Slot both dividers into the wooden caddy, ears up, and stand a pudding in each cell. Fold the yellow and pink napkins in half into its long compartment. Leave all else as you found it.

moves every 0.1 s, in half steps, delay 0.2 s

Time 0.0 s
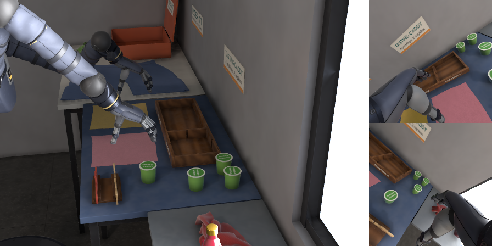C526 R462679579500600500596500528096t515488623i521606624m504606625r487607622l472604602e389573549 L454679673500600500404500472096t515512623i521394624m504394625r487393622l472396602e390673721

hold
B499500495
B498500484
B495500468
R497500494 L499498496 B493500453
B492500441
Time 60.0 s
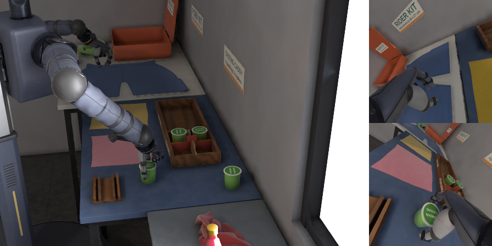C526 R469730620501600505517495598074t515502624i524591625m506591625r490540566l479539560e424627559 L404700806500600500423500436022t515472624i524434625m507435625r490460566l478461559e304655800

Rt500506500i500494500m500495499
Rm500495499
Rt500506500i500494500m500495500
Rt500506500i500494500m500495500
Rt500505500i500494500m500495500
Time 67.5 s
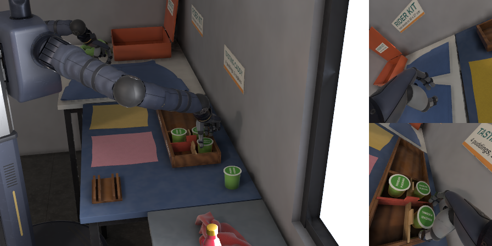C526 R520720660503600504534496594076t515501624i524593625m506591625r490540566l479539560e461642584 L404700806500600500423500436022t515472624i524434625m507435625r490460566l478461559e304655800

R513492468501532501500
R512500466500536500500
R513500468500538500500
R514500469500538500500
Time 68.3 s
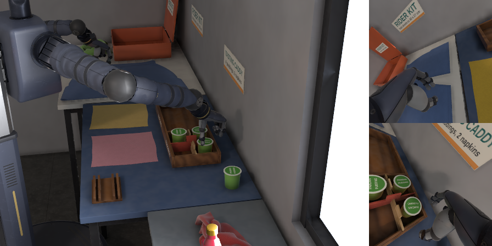C526 R525715647504600503572495569074t515502624i523591625m506591625r490540566l479539560e455635577 L404700806500600500423500436022t515472624i524434625m507435625r490460566l478461559e304655800

R514500469500538500500
R513500468500538500500
R513500468500538500500
R514500469500538500500
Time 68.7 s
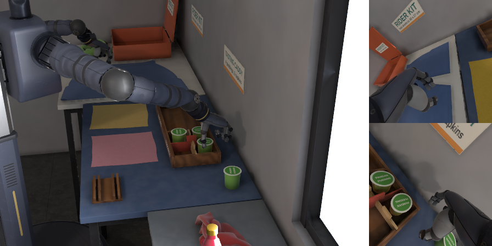C526 R528715641504600502587495549074t515502624i523591625m506591625r490540566l479539560e454634576 L404700806500600500423500436022t515472624i524434625m507435625r490460566l478461559e304655800

R514500469499536499500
R514500469499536499500
R513500468500538500500
R513500468500538500500
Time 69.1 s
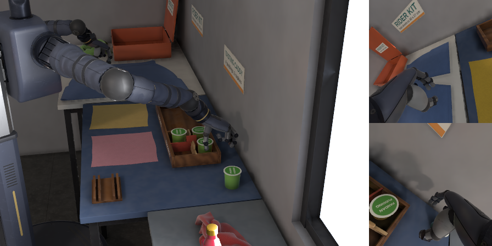C526 R532715633505600500598495519074t515502624i523591625m506591625r490540566l479539560e454634576 L404700806500600500423500436022t515472624i524434625m507435625r490460566l478461559e304655800

R513500468500536500500
R514500469500536500500
R514500469500536500500
R513500470500536500500
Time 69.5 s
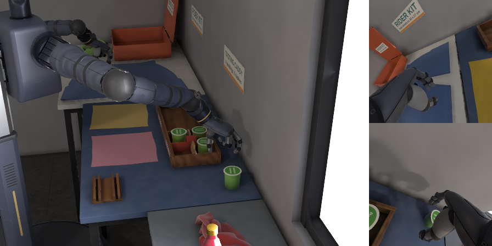C526 R535715626505600499599495490074t515502624i523591625m506591625r490540566l479539560e455635577 L404700806500600500423500436022t515472624i524434625m507435625r490460566l478461559e304655800

R513500468500538500500
R513500468500538500500
R513500468499536499500
R513504470499534499500
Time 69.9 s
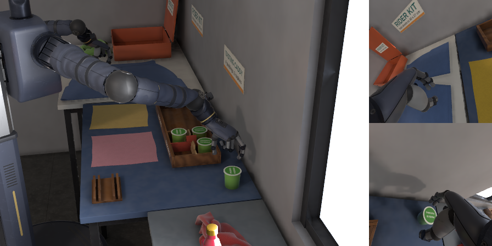C526 R538715619504600498592495462074t515502624i523591625m506591625r490540566l479539560e457637579 L404700806500600500423500436022t515472624i524434625m507435625r490460566l478461559e304655800

R513514473500530500500
R510522479500520500500
R504528490499508501500e513506513
R501522496
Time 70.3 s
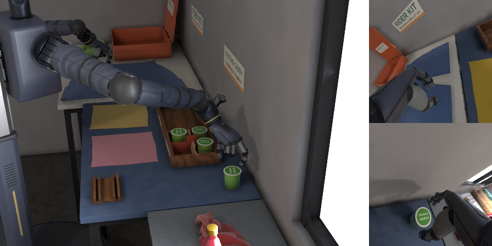C526 R541717612504600497579495439074t515502624i523591625m506591625r490540566l479539560e459640582 L404700806500600500423500436022t515472624i524434625m507435625r490460566l478461559e304655800

R501508499
R497504500500500500500
hold
hold
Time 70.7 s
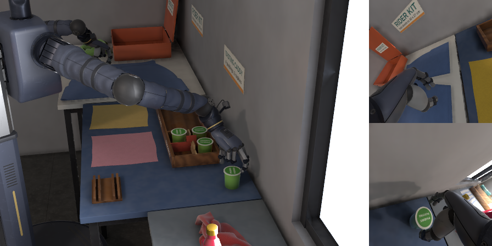C526 R542721610503600497577495436074t515502624i523591625m506591625r490540566l479539560e461641584 L404700806500600500423500436022t515472624i524434625m507435625r490460566l478461559e304655800

R500508500
R499518501
R499530501
R500536500
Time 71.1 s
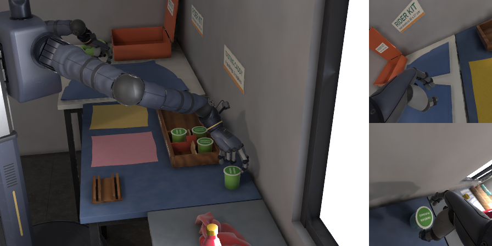C526 R542722610504600497577495436074t515502624i523591625m506591625r490540566l479539560e461641584 L404700806500600500423500436022t515472624i524434625m507435625r490460566l478461559e304655800

R500532500
R500524500
R500510500500502497500
R499502499
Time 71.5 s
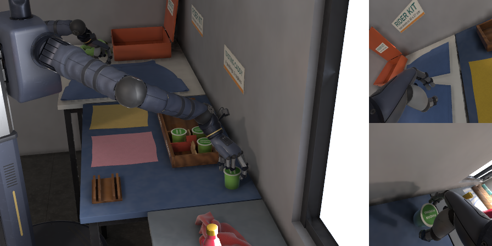C526 R541729611503600497577495437074t515502624i523591625m506591625r490540566l479539560e462644586 L404700806500600500423500436022t515472624i524434625m507435625r490460566l478461559e304655800

R500500500500500500500
hold
hold
Rt500504500i500496500m500496500
